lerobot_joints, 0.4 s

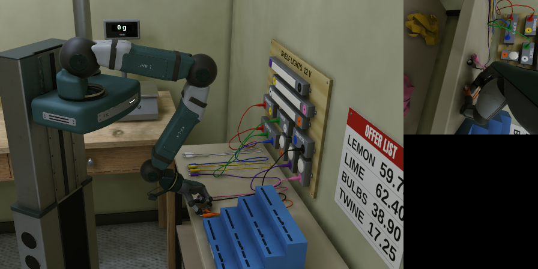R joints -33 91 119 -88 -62, 385 183 5, 73 -16 -67, 22 98 0, 2, tips 17 32 106, 19 53 109, 6 45 63. Torso joints 901. Base. Camera 879 -1002 854, -37 83 -41, 91 41 2
{"j1.pos": -32.8, "j2.pos": 91.2, "j3.pos": 119.4, "j4.pos": -88.3, "j5.pos": -61.6, "grip.pos": 2, "thumb_x.pos": 17.3, "thumb_y.pos": 31.7, "thumb_z.pos": 106.3, "index_x.pos": 18.9, "index_y.pos": 52.6, "index_z.pos": 109.0, "middle_x.pos": 6.1, "middle_y.pos": 44.8, "middle_z.pos": 62.9, "t1.pos": 900.7, "forward.pos": 0.0, "left.pos": 0.0, "turn_left.pos": 0.0}

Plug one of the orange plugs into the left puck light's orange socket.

{"j1.pos": -36.0, "j2.pos": 83.2, "j3.pos": 125.6, "j4.pos": -83.4, "j5.pos": -56.3, "grip.pos": 0, "thumb_x.pos": 17.2, "thumb_y.pos": 32.9, "thumb_z.pos": 105.0, "index_x.pos": 20.3, "index_y.pos": 45.0, "index_z.pos": 103.5, "middle_x.pos": 6.0, "middle_y.pos": 44.4, "middle_z.pos": 63.2, "t1.pos": 900.8, "forward.pos": 0.0, "left.pos": 0.0, "turn_left.pos": 0.0}
